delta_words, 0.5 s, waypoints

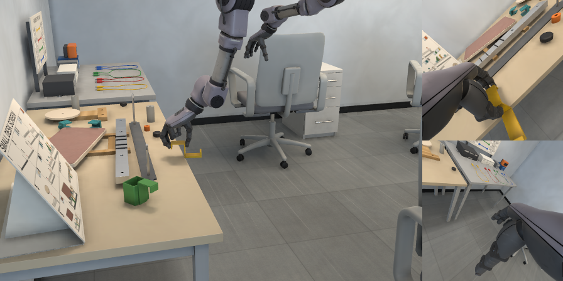R 206 345 2088, 0 100 0, -69 0 72, 96, tips 15 -12 123, 26 105 124, 5 106 125, -16 106 122, -40 102 103. L -120 537 1464, 0 100 0, 100 0 3, 44, tips 15 -17 124, 23 -76 126, 5 -76 125, -12 -42 56, -28 -40 51. Base. Camera 1336, 0 34 94, 100 1 0

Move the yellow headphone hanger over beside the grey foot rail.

R right 0t500500500i500500500m500500500r500500500 L right 0 tipaway 0 open 11t500507500i501494500m500494500r500501502l500501501 B500500500
